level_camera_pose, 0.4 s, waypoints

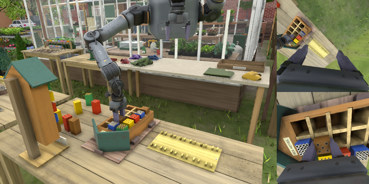R -130 549 944, 1 100 0, 54 0 84, 43. L 206 130 1077, 0 100 0, 100 0 5, 94. Base. Camera 657, -2 38 93, 100 5 0
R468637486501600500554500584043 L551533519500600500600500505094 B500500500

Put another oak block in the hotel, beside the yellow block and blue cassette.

R468639486501600500554500584058
